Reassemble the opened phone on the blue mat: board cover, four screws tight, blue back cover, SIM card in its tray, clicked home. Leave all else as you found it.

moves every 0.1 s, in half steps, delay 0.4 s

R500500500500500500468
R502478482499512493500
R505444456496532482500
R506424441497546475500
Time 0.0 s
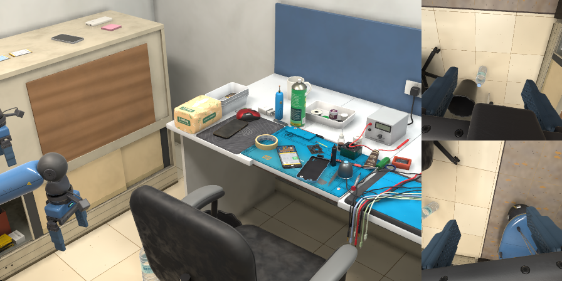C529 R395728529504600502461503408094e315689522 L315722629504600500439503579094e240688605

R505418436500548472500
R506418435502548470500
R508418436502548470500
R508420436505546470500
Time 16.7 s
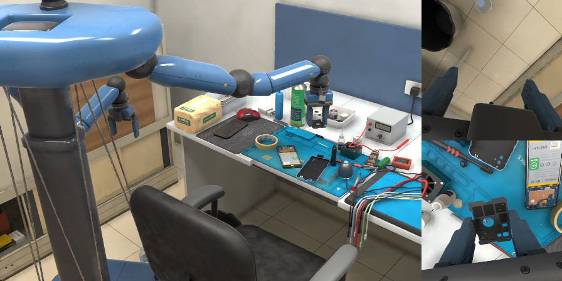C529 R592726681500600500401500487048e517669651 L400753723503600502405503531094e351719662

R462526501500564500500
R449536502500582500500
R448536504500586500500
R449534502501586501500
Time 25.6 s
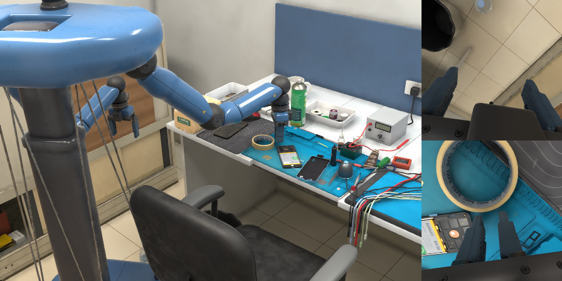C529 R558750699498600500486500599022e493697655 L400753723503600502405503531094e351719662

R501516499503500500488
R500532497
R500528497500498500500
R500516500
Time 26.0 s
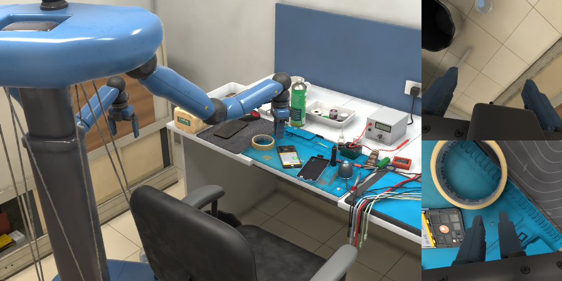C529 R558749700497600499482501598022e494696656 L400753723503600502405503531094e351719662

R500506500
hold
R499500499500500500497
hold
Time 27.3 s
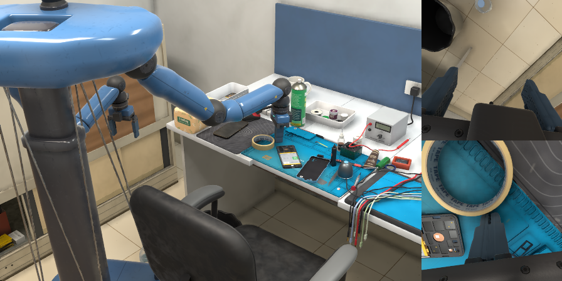C529 R558754700497600500481500598002e493697655 L400753723503600502405503531094e351719662

R531496472542568509500
R531498472545570515500
R530498473546568519500
R530496473546564524500
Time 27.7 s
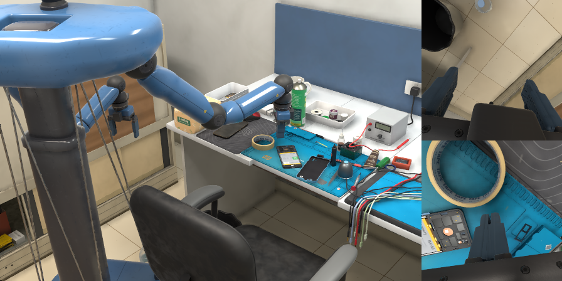C529 R561748698498599515506485599002e493701648 L400753723503600502405503531094e351719662

R531496472549562530500
R531494469549558536500
R531494469549554541500
R531492469550550546500
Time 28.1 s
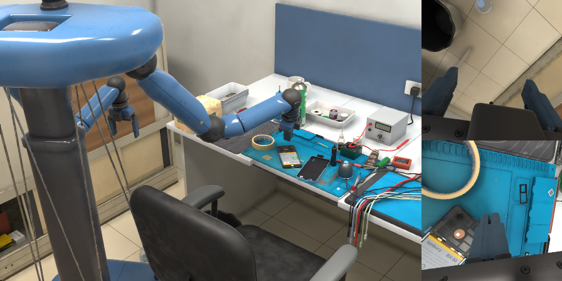C529 R567747692503588547556460572002e491706636 L400753723503600502405503531094e351719662

R531492469550546549500
R530490468552540553500
R527490471549534550500
R517494480531520531500
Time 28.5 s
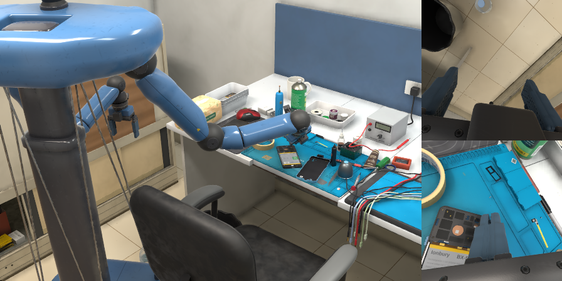C529 R574746685507566575590464524002e492707627 L400753723503600502405503531094e351719662

hold
hold
hold
hold
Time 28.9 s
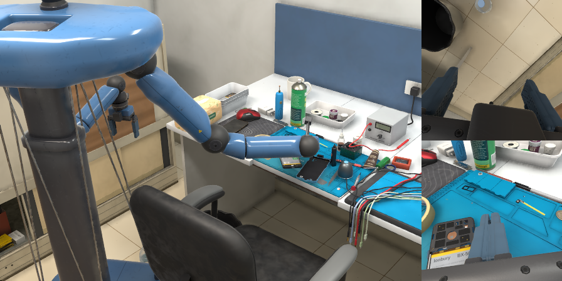C529 R581744678511538592599498489002e497704621 L400753723503600502405503531094e351719662

hold
R484506518
R469510536
R461514543
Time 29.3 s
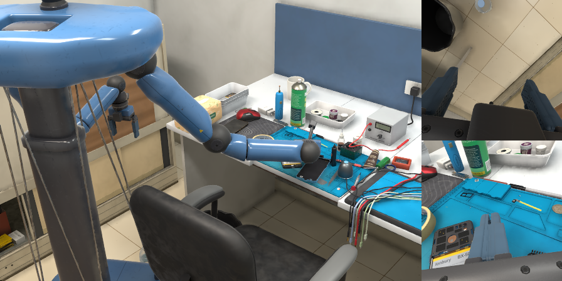C529 R581744678511537592599500488002e497704621 L400753723503600502405503531094e351719662

R461512541500500500500
R470512532
R480510522
R491506511
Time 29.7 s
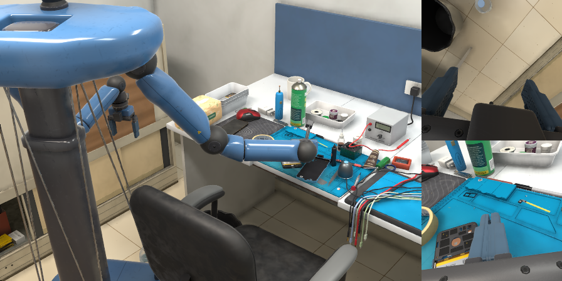C529 R577746683511537592599500488002e491708624 L400753723503600502405503531094e351719662

hold
hold
hold
R499498499
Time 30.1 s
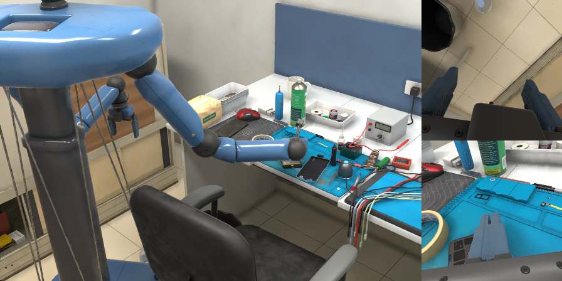C529 R571748690511537592599500488002e487711625 L400753723503600502405503531094e351719662

hold
hold
hold
hold
R500500500
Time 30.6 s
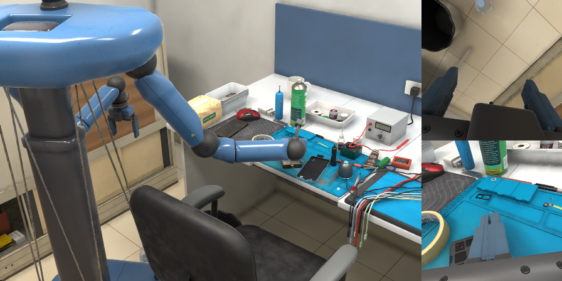C529 R571748690511537592599500488002e487711625 L400753723503600502405503531094e351719662

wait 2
R500502500
hold
R500502500
R500502500
R499502499500500500509
hold
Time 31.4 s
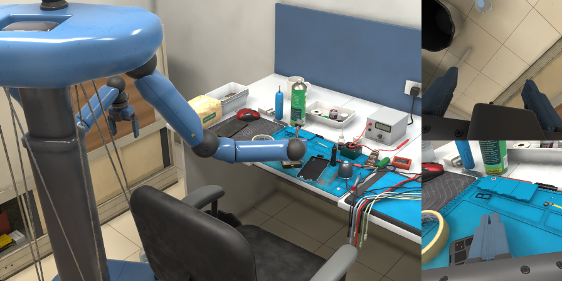C529 R571749690511537592599500488002e487711625 L400753723503600502405503531094e351719662

hold
hold
hold
R500500500500500500490
R500500500500500500509
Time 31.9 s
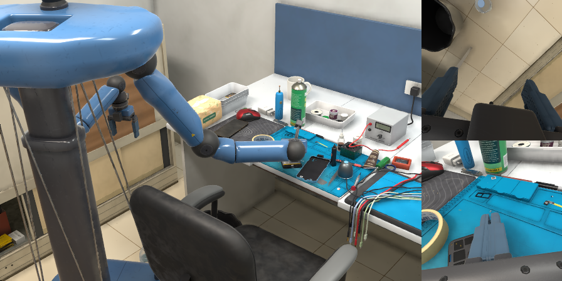C529 R571749690511537592599500488002e487711625 L400753723503600502405503531094e351719662

hold
hold
R500500500500500500510
R500500500500500500508
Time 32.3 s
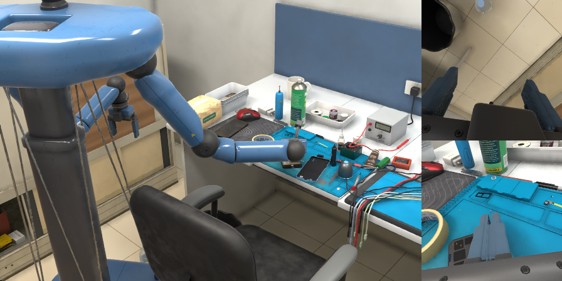C529 R571749690511537592599500488002e487711625 L400753723503600502405503531094e351719662

hold
hold
hold
hold
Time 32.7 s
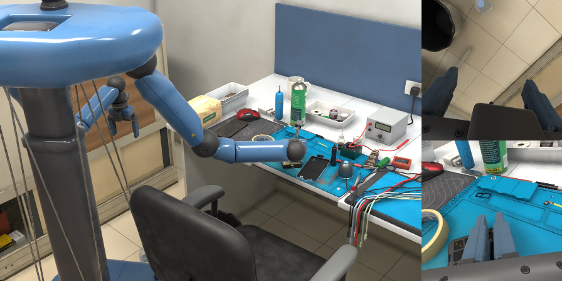C529 R571749690511537592599500488010e487711625 L400753723503600502405503531094e351719662

hold
hold
R499486493
R499474484
R496472473
R496478467
R497488477
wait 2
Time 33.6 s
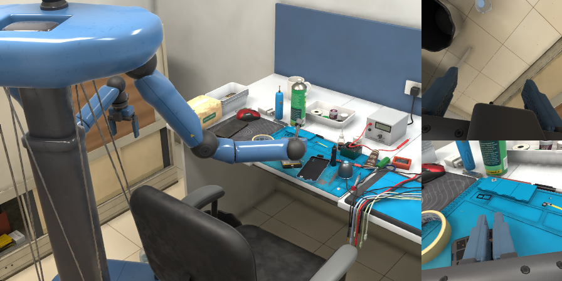C529 R570746687511537592599500488010e485712624 L400753723503600502405503531094e351719662

hold
hold
hold
R500504511477506514506
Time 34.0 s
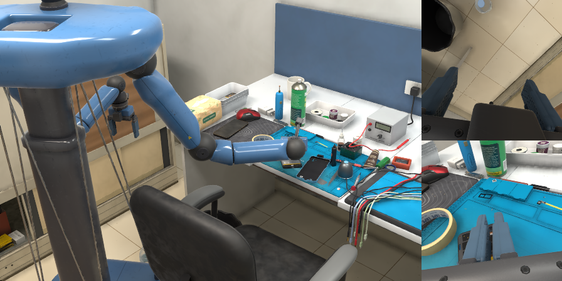C529 R570744683511537592599500488010e484712623 L400753723503600502405503531094e351719662

R500510523456512529500
R498510527447516532500
R500510525446518531500
R501508524446520531500
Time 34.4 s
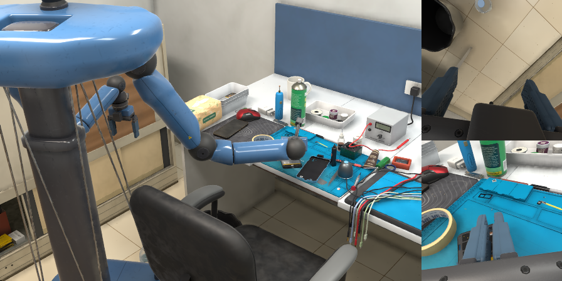C529 R570744684511544589599503487010e484712624 L400753723503600502405503531094e351719662

R498506521446524528500
R498506521446526522500
R498504521445526521500
R497502520445528518500
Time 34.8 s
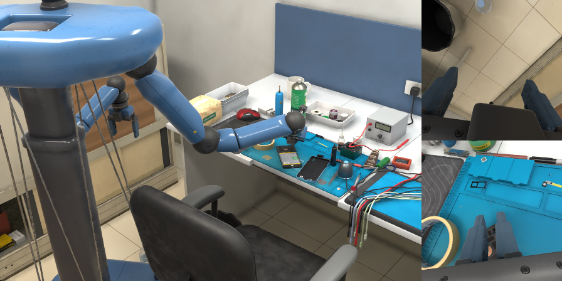C529 R570747690506577563593518469016e489708632 L400753723503600502405503531094e351719662

R498504518446528514500
R498510516452524511500
R498512513462518507500
R500508506479510501500
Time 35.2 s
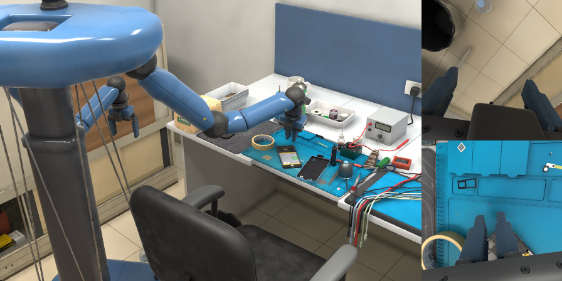C529 R569748695501597526582514444016e497699646 L400753723503600502405503531094e351719662

hold
hold
R500498500500500500500
hold
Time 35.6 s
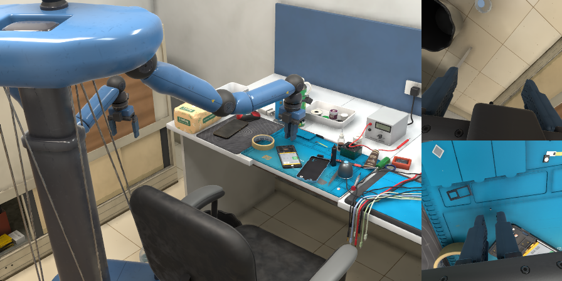C529 R569750698498600498573500431016e503687657 L400753723503600502405503531094e351719662

hold
R499512499500506500493
R499524499500512500500
R499522499
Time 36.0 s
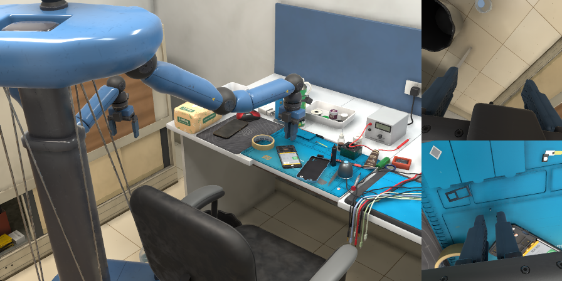C529 R569750698498600497572500431016e503687657 L400753723503600502405503531094e351719662

R500512500
R500506500
hold
hold
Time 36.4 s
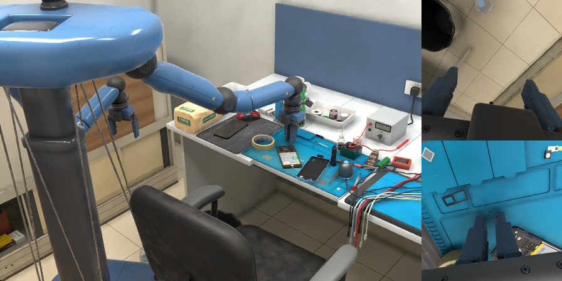C529 R569754697497600497569500427008e503687658 L400753723503600502405503531094e351719662

hold
R500500500500500500503
R500500500500500500503
R500500500500500500503
R500500500500500500503
R500500500500500500494
hold
